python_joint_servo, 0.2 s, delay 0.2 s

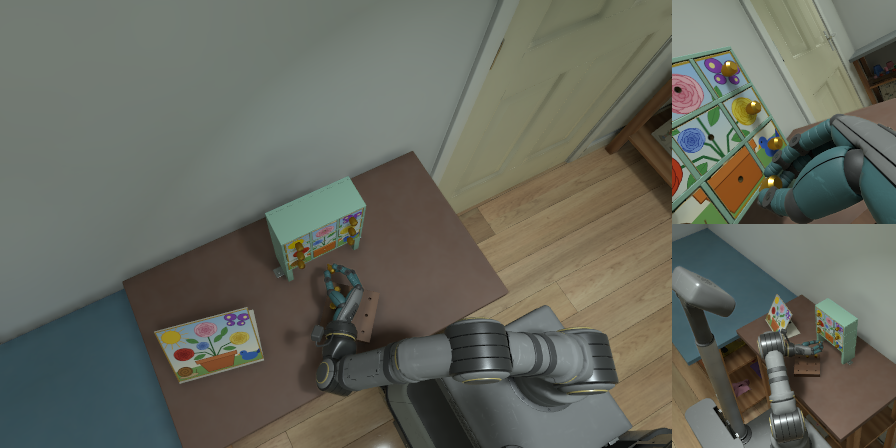R joints -65 50 1 96 100 -89 46, 434 295 99, 98 7 -20, 8 -99 8, 8, tips 13 28 105, 20 49 105, 6 49 105. Torso joints 493. Base. Camera 144 461 1098, 35 -20 -91, -46 -89 2
arm.servo_j([-1.127, 0.876, 0.009, 1.667, 1.750, -1.558, 0.795])
arm.gripper.move(0.008)
arm.move_thumb(0.013, 0.028, 0.105)
arm.move_index(0.020, 0.049, 0.105)
arm.move_middle(0.006, 0.049, 0.105)
torso.move(0.493)
base.move(0.000, 0.000, 0.000)

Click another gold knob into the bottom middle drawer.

arm.servo_j([-1.138, 1.006, -0.070, 1.534, 1.737, -1.615, 0.962])
arm.gripper.move(0.000)
arm.move_thumb(0.014, 0.039, 0.101)
arm.move_index(0.019, 0.044, 0.104)
arm.move_middle(0.005, 0.043, 0.102)
